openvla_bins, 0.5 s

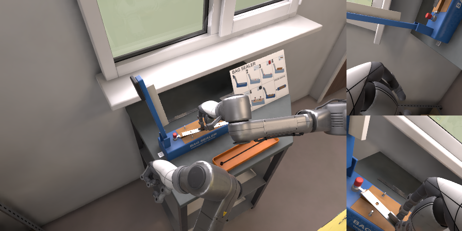R 126 40 880, 2 63 77, -47 -68 56, 0, tips 17 43 134, 24 58 135, 2 54 134, -11 46 60. L -64 220 665, -49 73 47, 46 68 -57, 9, tips 17 -33 122, 19 -69 123, 6 -47 80, -11 -44 71. Base. Camera 1506, -5 -68 -73

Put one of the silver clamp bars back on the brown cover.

129 129 133 128 128 128 0 126 128 129 128 128 128 128 128 128 128 128 128 128 128 128 128 128 128 21 128 128 128 128 128 128 128 128 128 128 128 128 128 128 128
